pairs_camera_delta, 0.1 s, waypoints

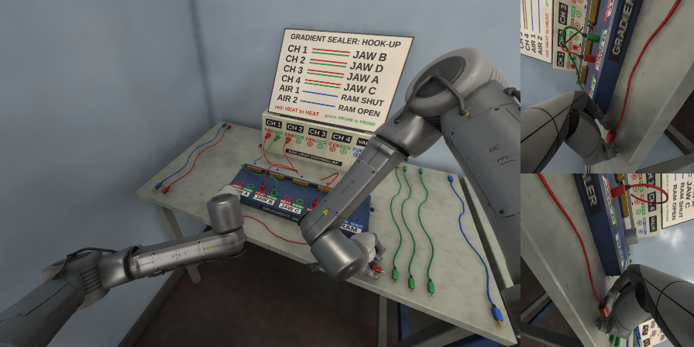R 304 250 577, 60 73 33, 37 -62 69, 14, tips 15 29 134, 16 72 136, 6 47 80, -10 43 71. L -141 115 728, -58 38 72, -45 59 -67, 15, tips 15 -29 134, 17 -72 135, 7 -47 80, -11 -43 71. Base. Head 0 41. Camera 584, 0 -75 -66

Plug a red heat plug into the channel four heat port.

R: position x=+0 y=+0 z=+0 rotation rx=+0.4 ry=-0.2 rz=+0.5 grip=-1 thumb thumb_x=+0 thumb_y=+2 thumb_z=+0 index index_x=+0 index_y=-3 index_z=+0 middle middle_x=+1 middle_y=+0 middle_z=+0 ring ring_x=+0 ring_y=+0 ring_z=+1 | L: position x=+0 y=+0 z=+0 rotation rx=+0.0 ry=+0.5 rz=+0.4 grip=+1 thumb thumb_x=+0 thumb_y=-1 thumb_z=+0 index index_x=-1 index_y=+2 index_z=+0 middle middle_x=+0 middle_y=+0 middle_z=-1 ring ring_x=+0 ring_y=+0 ring_z=+0 | base forward=-1 left=+0 turn_left=+0.0
